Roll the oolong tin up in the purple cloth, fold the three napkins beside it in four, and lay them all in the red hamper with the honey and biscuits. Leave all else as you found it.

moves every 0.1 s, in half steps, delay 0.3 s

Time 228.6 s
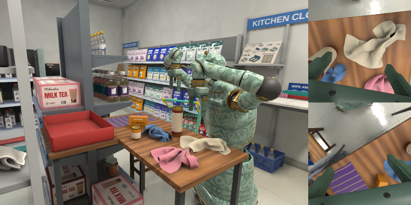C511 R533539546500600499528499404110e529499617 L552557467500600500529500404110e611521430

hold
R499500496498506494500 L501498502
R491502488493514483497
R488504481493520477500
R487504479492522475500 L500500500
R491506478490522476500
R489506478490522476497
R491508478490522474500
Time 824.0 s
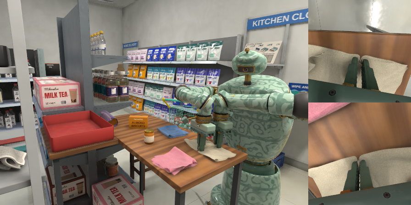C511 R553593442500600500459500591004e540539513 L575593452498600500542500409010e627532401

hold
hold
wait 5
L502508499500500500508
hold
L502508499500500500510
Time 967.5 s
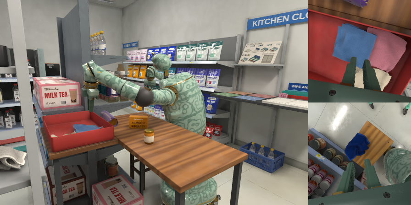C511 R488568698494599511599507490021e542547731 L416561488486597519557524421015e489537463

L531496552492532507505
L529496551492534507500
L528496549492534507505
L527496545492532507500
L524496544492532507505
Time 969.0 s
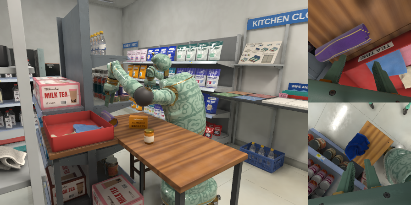C511 R488568698494599511599507490021e542547731 L433559520478597511476506403055e488537464

L505498524492532507500
L504498522490532508505
L502498521490532508500
L501498519492532507505
L498500518492532507500
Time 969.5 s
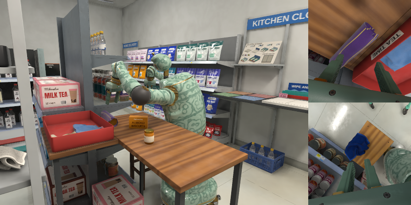C511 R488568698494599511599507490021e542547731 L435559529474596511445495416070e484536466

L498500516490532508505
L495498515490532508500
L494498513492530507500
L494506511495518504500
L493518509498506501500
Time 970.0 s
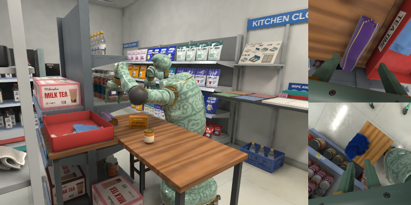C511 R488568698494599511599507490021e542547731 L435559533471595511426484435080e481536468

L490530506
L489540504
L488546503
L487544501
L491526499
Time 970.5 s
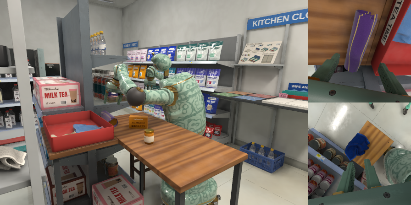C511 R488568698494599511599507490021e542547731 L433564536469595511418480447080e478540469

L497508499
hold
hold
L503512503
L505524507500502500497
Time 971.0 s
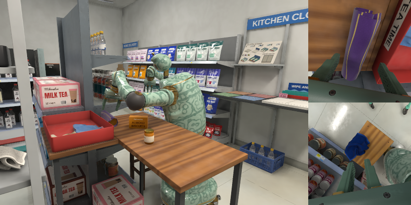C511 R488568698494599511599507490021e542547731 L430571536469594511418480447080e478543469

L503530507
L500530506
L498530505
L496530506
L493532505
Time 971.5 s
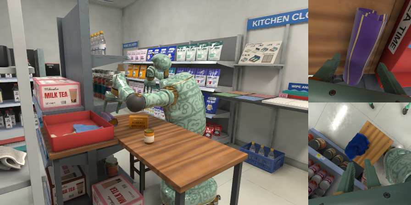C511 R488568698494599511599507490021e542547731 L430576538469594512417480448077e478545469

L489534504
L486534503
L488532503
L492520501
hold
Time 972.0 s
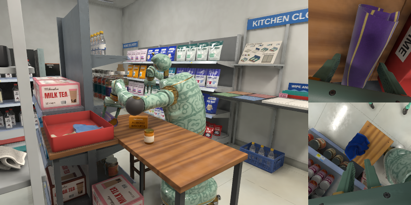C511 R488568698494599511599507490021e542547731 L428585539469595512417480448077e477549469

hold
hold
L502498499500500500493
hold
L500498500500500500494
hold
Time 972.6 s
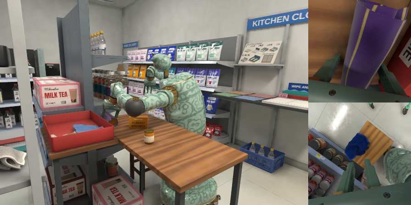C511 R488568698494599511599507490021e542547731 L427589539469594512417480448076e477551470

L500500500
hold
L502500499500500500493
hold
L502498499500500500493
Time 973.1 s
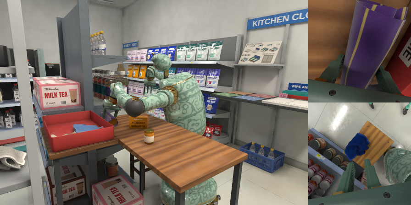C511 R488568698494599511599507490021e542547731 L426589539469594512417480448064e477551470

hold
L500498500501500502493
L500498500501500502504
L502498499500500500500
hold
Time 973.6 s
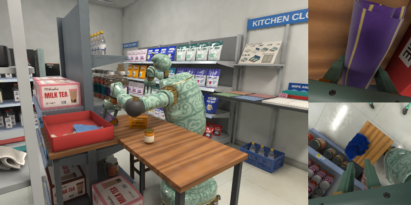C511 R488568698494599511599507490021e542547731 L427589539469594512417479448056e477552470

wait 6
L500486500
L500470500
L500460500
L503458501
L502454499
